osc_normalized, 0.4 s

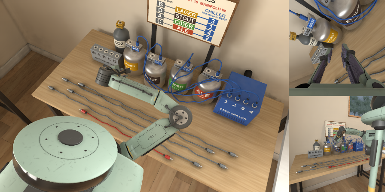R 661 187 991, 67 11 -73, -55 -59 -59, 28. Base. Camera 65 -249 1950, 47 23 -85, 46 -89 1

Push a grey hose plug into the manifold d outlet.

[-0.163, 0.655, -0.153, 0.198, 0.360, -0.137, 0.54, 0.000, 0.000, 0.000]
